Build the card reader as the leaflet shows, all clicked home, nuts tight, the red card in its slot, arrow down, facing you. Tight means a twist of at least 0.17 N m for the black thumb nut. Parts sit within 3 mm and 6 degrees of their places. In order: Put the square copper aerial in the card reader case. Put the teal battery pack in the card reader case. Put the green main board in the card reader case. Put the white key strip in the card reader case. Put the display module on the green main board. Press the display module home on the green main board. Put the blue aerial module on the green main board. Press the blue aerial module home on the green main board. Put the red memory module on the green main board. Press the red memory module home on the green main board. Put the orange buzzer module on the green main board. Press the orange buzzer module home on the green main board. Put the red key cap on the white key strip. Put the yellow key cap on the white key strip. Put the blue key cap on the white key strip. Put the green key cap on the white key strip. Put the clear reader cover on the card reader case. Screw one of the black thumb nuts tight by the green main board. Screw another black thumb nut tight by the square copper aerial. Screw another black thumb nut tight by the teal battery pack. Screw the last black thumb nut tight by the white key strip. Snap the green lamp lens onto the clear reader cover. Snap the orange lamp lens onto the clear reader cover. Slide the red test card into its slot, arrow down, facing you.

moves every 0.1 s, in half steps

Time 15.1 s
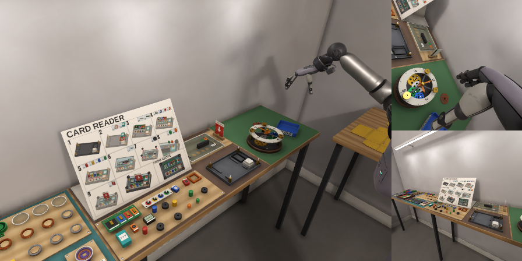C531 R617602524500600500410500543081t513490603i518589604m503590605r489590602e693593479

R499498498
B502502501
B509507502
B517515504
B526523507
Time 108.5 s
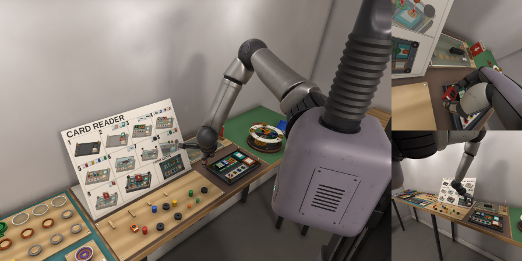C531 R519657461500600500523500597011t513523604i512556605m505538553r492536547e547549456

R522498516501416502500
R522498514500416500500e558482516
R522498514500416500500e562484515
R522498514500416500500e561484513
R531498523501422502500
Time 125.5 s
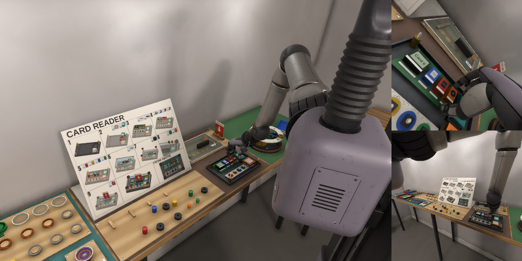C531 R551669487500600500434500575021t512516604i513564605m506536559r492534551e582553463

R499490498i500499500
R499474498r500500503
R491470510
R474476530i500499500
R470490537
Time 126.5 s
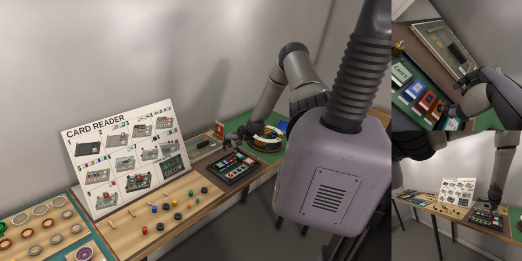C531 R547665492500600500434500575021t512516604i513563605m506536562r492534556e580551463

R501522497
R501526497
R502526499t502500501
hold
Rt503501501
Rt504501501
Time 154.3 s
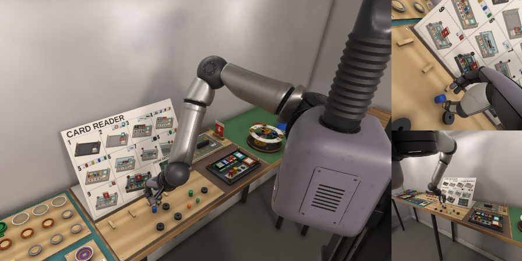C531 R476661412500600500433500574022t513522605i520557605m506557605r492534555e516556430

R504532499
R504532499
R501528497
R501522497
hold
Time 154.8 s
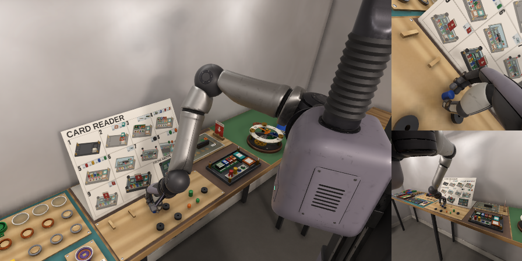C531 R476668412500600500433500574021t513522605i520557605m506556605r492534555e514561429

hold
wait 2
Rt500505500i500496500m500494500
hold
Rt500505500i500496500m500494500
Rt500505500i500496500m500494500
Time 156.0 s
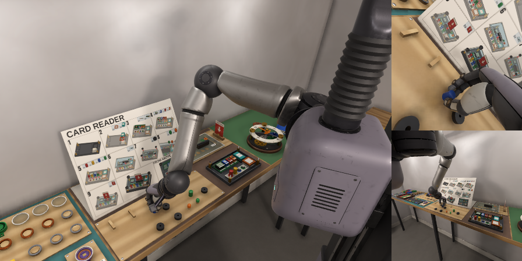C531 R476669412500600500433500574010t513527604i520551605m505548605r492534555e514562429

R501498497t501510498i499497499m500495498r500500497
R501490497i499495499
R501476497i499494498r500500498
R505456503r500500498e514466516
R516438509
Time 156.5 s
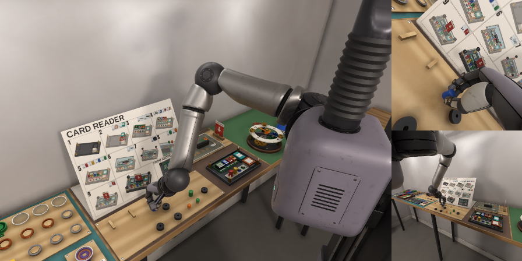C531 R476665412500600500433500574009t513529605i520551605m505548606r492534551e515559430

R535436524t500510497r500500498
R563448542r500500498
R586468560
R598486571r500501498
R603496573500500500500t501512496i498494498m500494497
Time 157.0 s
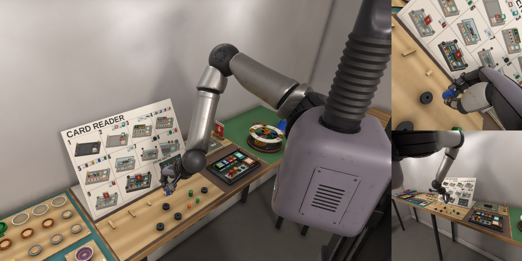C531 R490656422500600500433500574009t513529605i520551605m505548606r492534548e525549440

R605498572e581492570
R605498572r500501499e585492564
R605498572e594494561
R605500572e596490552
R604500571
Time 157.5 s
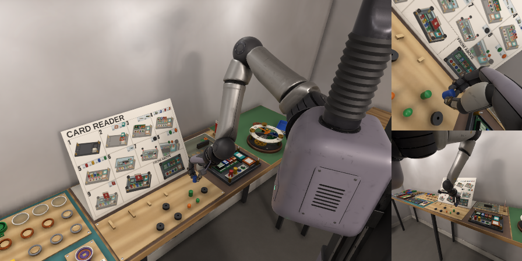C531 R510655437500600500433500574008t513529604i519552605m506548605r492536547e544547454

R602500571
R602500571
R604500571
R604498571
R604500571
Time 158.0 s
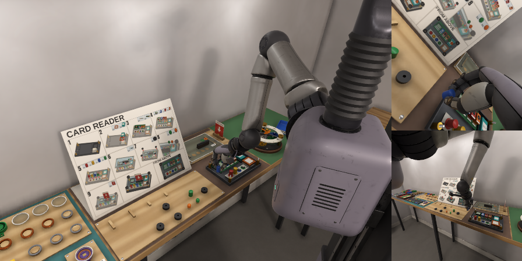C531 R534656454499600500433500574008t513529604i519552605m506548605r492536547e564542459

R603500573
R594508567
R582522557
R560534539
R535540524
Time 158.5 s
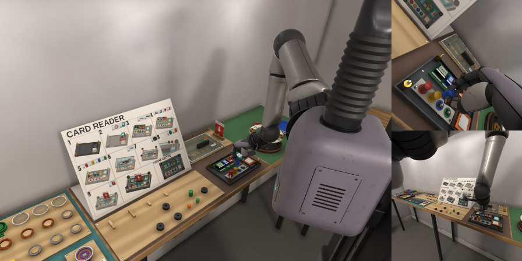C531 R554659468499600500433500574008t513529604i519552605m506548605r492536547e574542460

R516534511
R505520503
hold
hold
hold
Rt499512496
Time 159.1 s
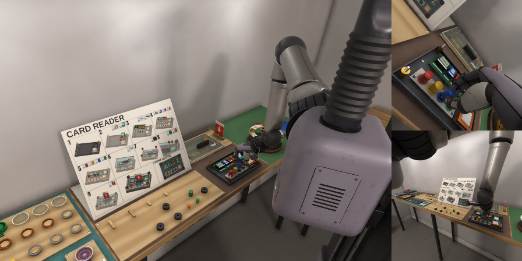C531 R556663470500600500433500574008t513529604i519552605m506548605r492536547e576546462

hold
R497498499
hold
Rt500510497m499495498
R497498499t500508497i500495498m499496498
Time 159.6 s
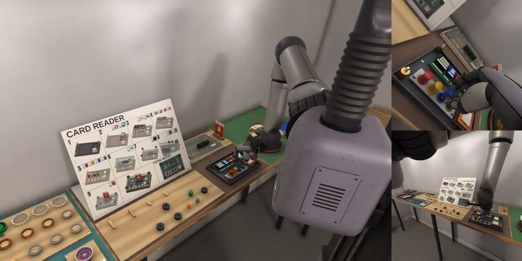C531 R556663470500600500433500574008t512529604i519552605m506548606r492536547e576546462

hold
hold
R499500498i499495499
R501502497
R501506497
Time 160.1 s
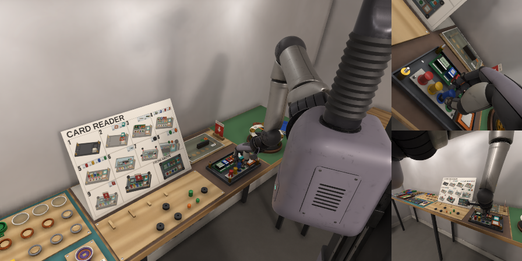C531 R556663470500600500433500574008t512529604i520551605m505548605r492536547e576547462

R501508497t501510497
R499510498
R499510498
Ri499494498
hold
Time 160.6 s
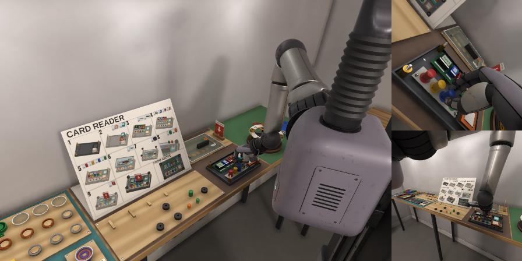C531 R556665470500600500433500574008t512529604i520551605m505548605r492536547e577549463

Rt501511497m500495498
hold
hold
R499500498t502517494i498491497m500492497
R499502498t503522491i498488495m499490495
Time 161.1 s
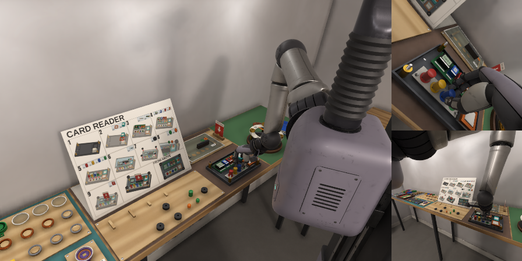C531 R556666470500600500433500574008t512529604i520551605m505548606r492536547e577549463

R499506498
R499508498
R497508499i497488495
R498510501i497487495
R498512501
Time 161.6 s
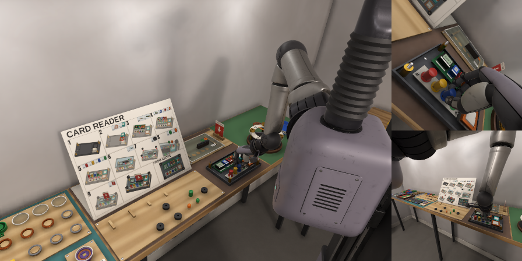C531 R556666470500600500433500574005t512530604i521551605m504545604r492536547e578550463

R497512499
R497512499
hold
Rt503521491i496486495m501494498
hold
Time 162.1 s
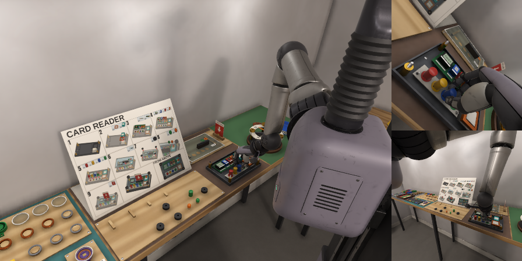C531 R556667470500600501433499574005t512530604i521551605m504544604r492536547e578550463

Ri497490497m500492496
Rt502517494i499492498m500494497
R497504497t500506498i500497499m500498499
R497496499t500499500i501500500m500501500
Rt500498500i500502500m500503500
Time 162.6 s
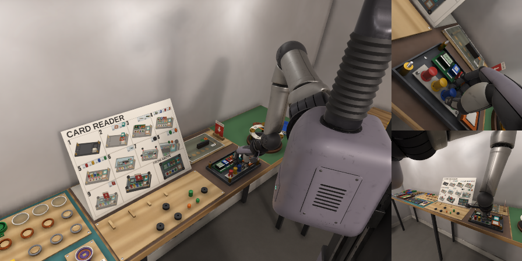C531 R556667470500600500433500574008t512529604i520553605m504545604r492536547e578550463

R497492497t500497500i500503500m500504500
R494478496t500496500i500504500m500505501e498480494
R487460492t500495500i500505500m500511501r500499504
R465450484t501496500i500502500m501511501
R440450474i500499500m501507501r500500505
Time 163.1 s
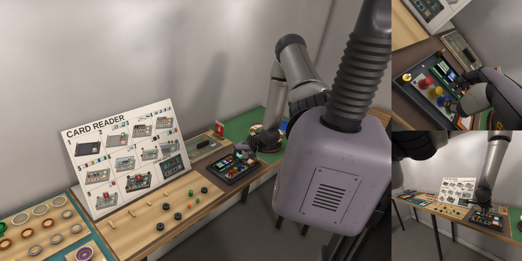C531 R553660468500600500433500574022t512523604i520558605m505557605r492535550e575545461

R416464463m501502500r500499505
R401482455i500499500m500499500
R390494450m500499500r500499503
R389498447
R392498442
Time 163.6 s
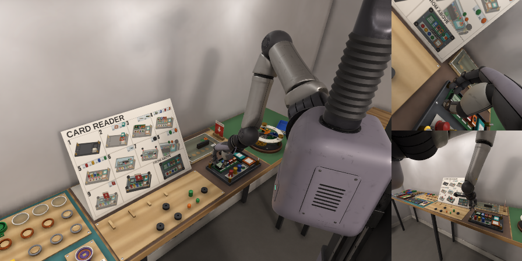C531 R531657459500600500433500574021t513523604i520556605m505557605r492534555e564542459

R397500433
R407500419
R417500410
R428500406
R436504410e425526471
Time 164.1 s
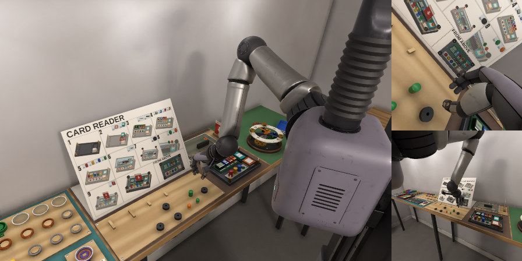C531 R513657443500600500433500575021t513523604i520556605m505557605r492534555e545547455

R452514426e436534473
R465524446
R481522468
hold
hold
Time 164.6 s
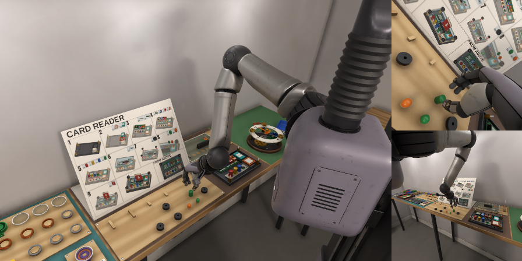C531 R506661432500600500433500574021t513523604i520556605m505557605r492534555e535553450

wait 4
R501498497
hold
hold
hold
R502510499
R504522499
R504530499
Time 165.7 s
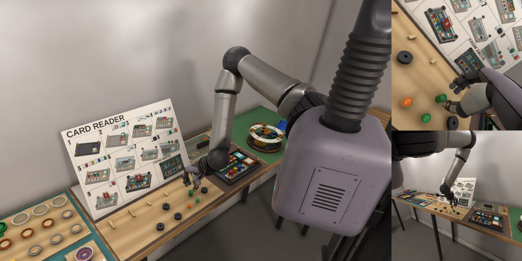C531 R506663432500600500433500574021t513523604i520556605m505557605r492534555e535554450

R501532497500498500500
R499528498
R499522498
R501514497
hold
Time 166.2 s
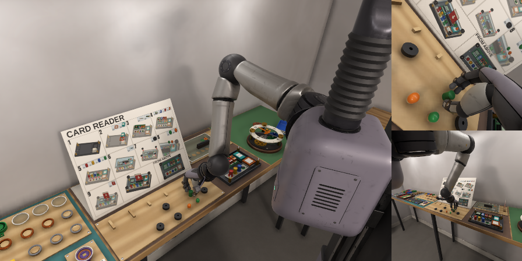C531 R506668432500600500433500574021t513523604i520556605m505557605r492534555e533559450

hold
hold
Rt500503500i500496500m500496500
Rt500504500i500495500m500495500
Ri500495500m500495500
Rt500503500i500495500m500495500
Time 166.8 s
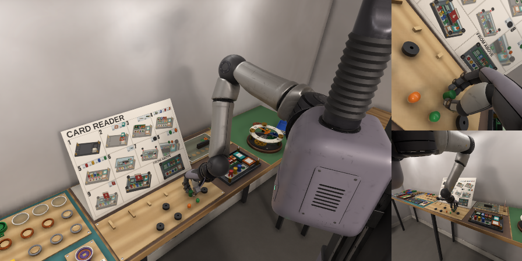C531 R507669432500600500433500574014t513526604i520552605m505552605r492534555e532560450

Rt500503500i500495500m500495500
Rt500499500m500495500
Ri499498500m500499500
Rt500506499i499497499m500499499
Rt501512497i499496498m500497498r500500498
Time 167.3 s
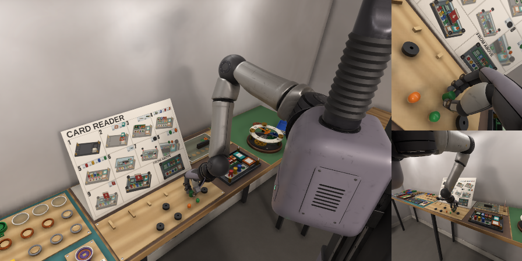C531 R507669432500600500433500574011t513525604i520549606m505549605r492534555e532560450

Rt501515496i499494498m500495498
R499496498t502513496m500495498r500500497
R499482498i498493497m500494497
R502464499i498492497r500500498
R511444507r500500498
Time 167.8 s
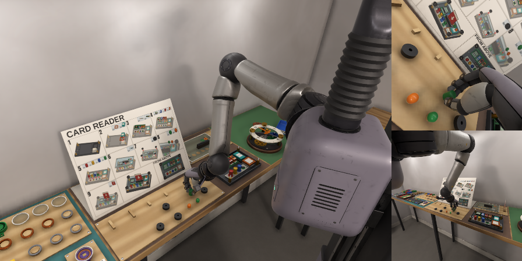C531 R506666432500600500432500574009t513527604i520549605m506549605r492534552e533557450

R525432519
R553442539r500500498
R579462558e596456540
R596482571i499493498r500500498e606474540
R601492576
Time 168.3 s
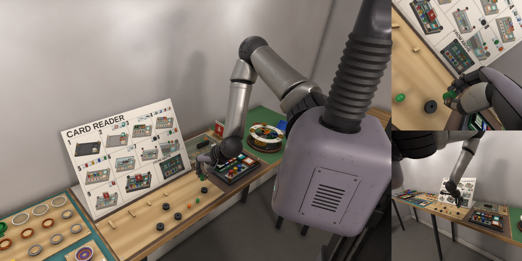C531 R518656442500600500433500574009t513527604i520549606m506549605r492534549e549546456

R604498577
R605498574r500501499
R606500576
R607500578
R607500578
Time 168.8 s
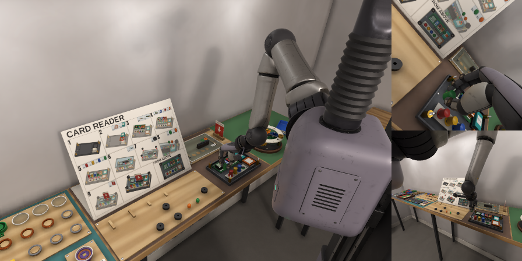C531 R541656459499600500432500574009t513527604i521548606m506549605r492535548e567541459

R603502575r499501499
R590514567
R574526555
R550538536
R528540520
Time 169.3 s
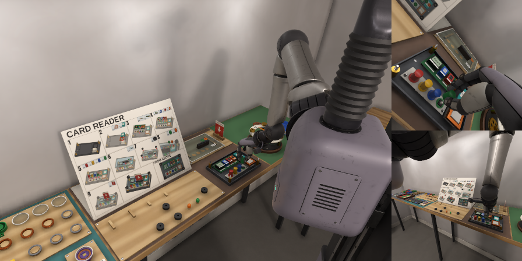C531 R559660473499600500433500574009t513527604i521548606m506549605r491536547e576542460

R511528507
R503514501
hold
hold
hold
R497500499
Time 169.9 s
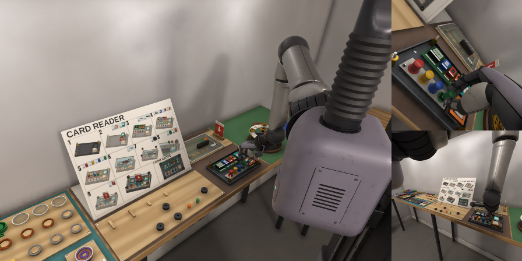C531 R561664474500600500433500574009t513527604i521548606m506549605r491536547e578546462

R496502499
R496504499
R496506499
R497508499
R499510498
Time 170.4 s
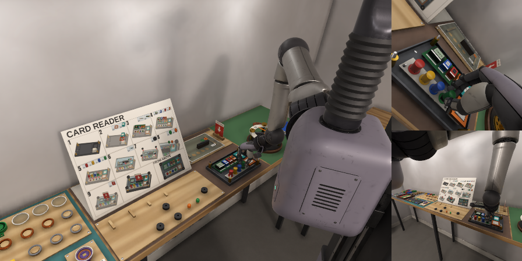C531 R560665474500600500433500574009t513527604i521548606m506549605r491536547e579547462

Rt503513496r500501500
hold
hold
hold
R499500498t503519493i497490496m499491496
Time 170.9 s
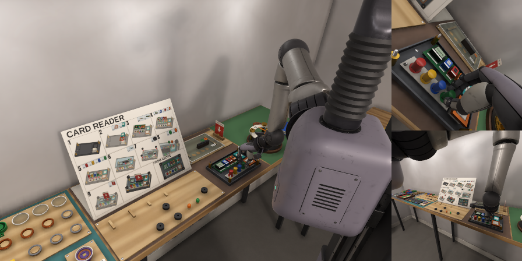C531 R560666474500600500433500574009t513527604i521549606m506549605r491537547e579548462

R499502498t503523491i497488495m499489495
R500506500i497487495
R499508498t503523490
R499510498m498489494
R499512498
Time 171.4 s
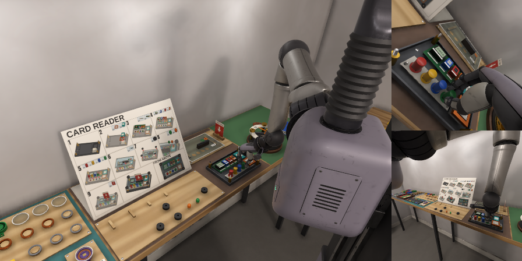C531 R560666474500600500433500574007t513528604i521548606m505548605r491537547e579549463

R499512498
R500512500
R498512501
hold
Rm501490496
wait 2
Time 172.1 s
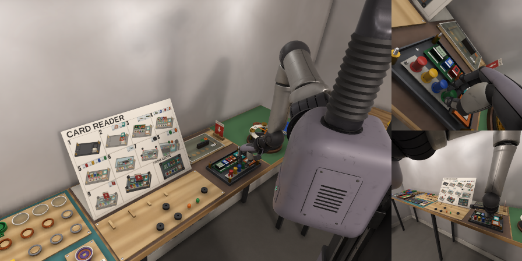C531 R560667474500600500433499574007t513528604i521548606m505548605r491537547e580550463

R500504500t501517494i497491496m500492496
R499498498t500506498i499497499m500497499
R497498499t500499500i500501500m499501500
R497494499t500498500i500501500m499502500
R496480501t500497500i500503500m499504500
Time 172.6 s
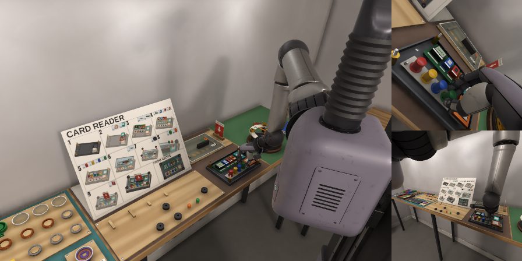C531 R560666474500600500433500574012t513526604i521550606m504549605r491537547e579549463

R489462506t500497500i500504500m500505500
R470450518t500495500i500507499m501506500r500499503e482450485
R450450534t500497500r501497505
R427464552t500499501i499503500r501498505
R412480564r500499505
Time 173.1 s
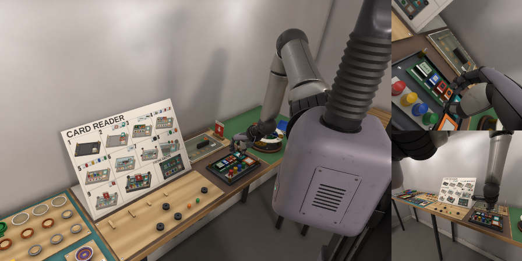C531 R551657481500600500433500574022t513521604i520557605m505556605r492534552e575541460

R403492569m500501500r500500504
R401498569
R401498569
R403498569
R406498565
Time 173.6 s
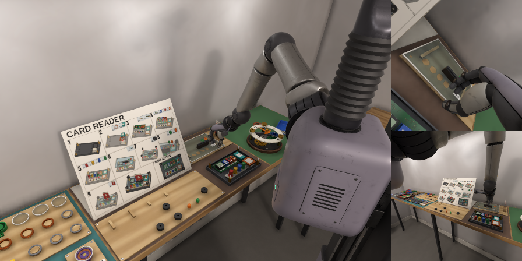C531 R530657496500600500433500574022t513522605i520556606m505557605r492534555e567544461

R413502561
R429508551
R446514539
R467510522
hold
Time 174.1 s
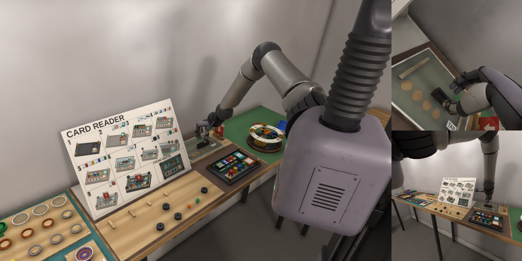C531 R517659506500600500433500574022t513522605i520556606m505557605r492534555e559552461

hold
R501498497
hold
R501502497t500499500i500501500m500501501
R499510498500502500500
R501520497m500501500
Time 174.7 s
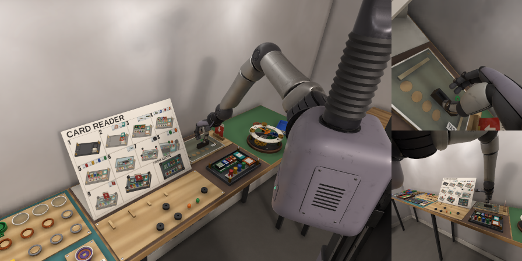C531 R517660506500600500433500574023t513521605i520557606m505557606r492534555e559552461

R499528498
R499530498
R499526498
R501522497
hold
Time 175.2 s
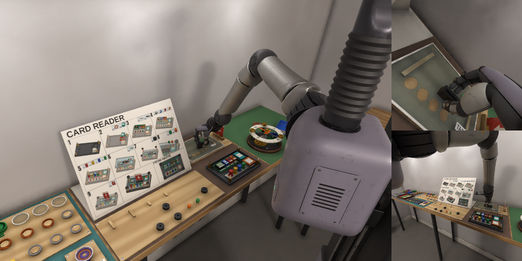C531 R516666506500600500433500574024t513521605i520557606m505558605r492534555e558558462

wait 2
R499498498
hold
Rt500506500i500495500m500496500
Rt500507500i500494500m500495500
Ri500494500m500495500
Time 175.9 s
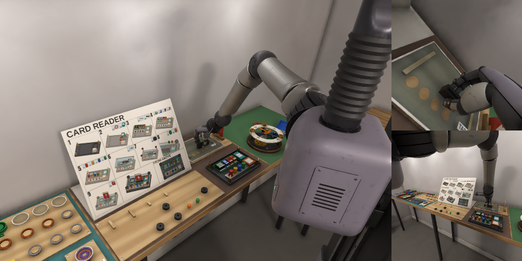C531 R516667506500600500433500574015t513526605i520553606m505554605r492534555e558559462

Rt500506500i500494500m500495500
Rt500501500i500494500m500495500
Ri500499499m500495500
Rt500507498i499497499m500499499
Rt501513496i499496498m500499498r500500499
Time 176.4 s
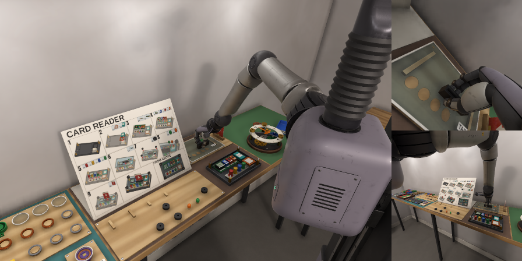C531 R516667506500600500433500574011t512527605i520550606m505551605r492534555e558558462

Rt502518494i499493498m500497497r500500497
Rm500494498
Rt501514495i499492497m500494498
R499496498r500500498
R499494498r500500498
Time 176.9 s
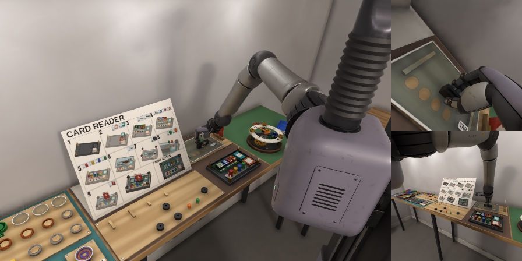C531 R516667506500600500433500574009t513529605i520550606m506551605r492534552e558559462

R499492498
R501488497t502514495r500500498
R501476497
R503462497
R513446487r500501498
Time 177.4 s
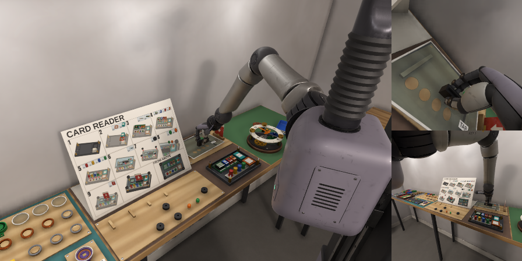C531 R517663506500600500433500574009t512529604i521550605m506551605r492534549e558555462

R528440476
R552450455
R576470437
R592488423m499493497r500501499
R599496418500500500500
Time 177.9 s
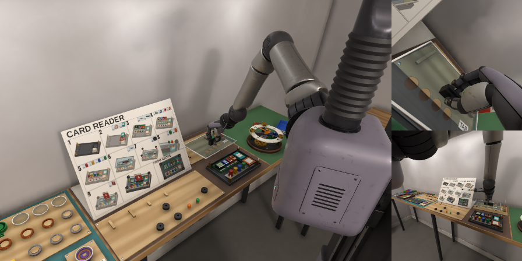C531 R531655495500600500433500574009t512529604i521550605m505551605r492536547e565543460

R599498418
R597498419
R587500426
R575504435
R556514452
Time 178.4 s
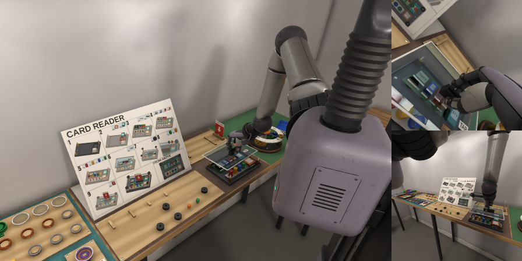C531 R550656479500600500433499574009t512529604i521550605m505551605r492536547e574538459

R536522469
R518518483
R508510493t503514496
hold
hold
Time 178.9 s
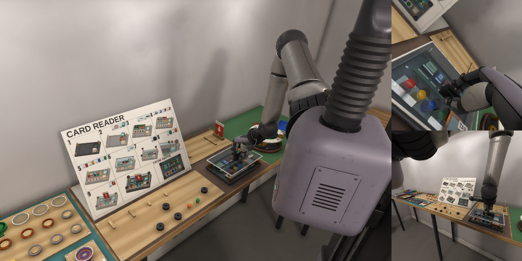C531 R553659476500600500433500574009t513529605i521550605m505551605r492536547e575541460

hold
R499500498504502501500
R499502498507504502500
R499506496507504502500
R499510498
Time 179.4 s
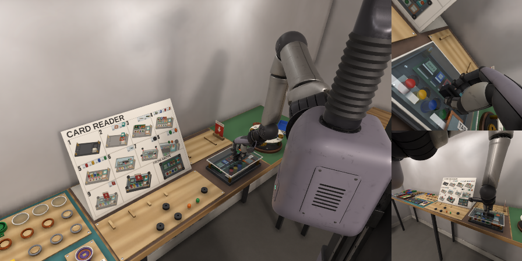C531 R554660476499600503435497576009t513529605i521550606m505551605r492536547e575543461

R499512498
R499514498
R499514498
R499512498
R499508498
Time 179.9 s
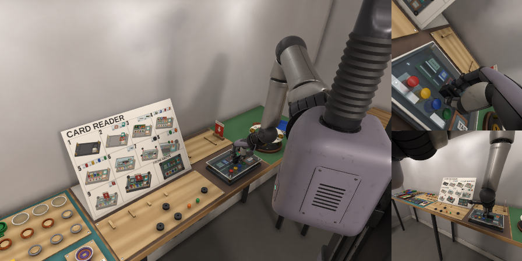C531 R554663476499600503435497576009t513529605i521550605m505551605r492536547e576546462

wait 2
R499500498t502511497i498494498m500495498
Rt501504499i499498499m500498499
Rt500499500i500501500m500501500
Rt500498500i501502500m500502500
Rt500497500i501503500m500503500
Rt500496500i500504500m500504500
